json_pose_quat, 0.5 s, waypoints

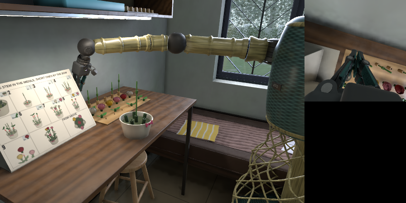R 1104 -329 150, 32 -20 -93, -57 -82 -2, 4. Camera 839 855 493, -11 -93 -34, -99 11 2
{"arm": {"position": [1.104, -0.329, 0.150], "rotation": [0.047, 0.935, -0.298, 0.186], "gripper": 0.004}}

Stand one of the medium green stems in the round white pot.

{"arm": {"position": [1.085, -0.302, 0.191], "rotation": [0.050, 0.937, -0.297, 0.176], "gripper": 0.000}}
